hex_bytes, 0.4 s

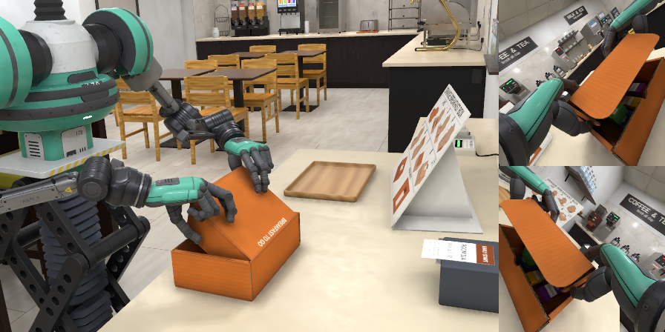R -88 372 892, 49 87 11, 85 -50 17, 55, tips 15 12 125, 24 82 125, 6 82 125, -9 41 66, -21 39 59. L -10 372 1069, 25 86 -44, -41 51 76, 53, tips 14 -14 124, 24 -84 125, 6 -78 125, -10 -41 64, -21 -39 59. Base. Camera 495, -2 28 96, 100 5 0

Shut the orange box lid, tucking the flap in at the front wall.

8027E48257FC7F481970480080080080080080080080080080080080080080080080381881B7FA7F37F17BF800800800800800800800800800800800800800800800800800800
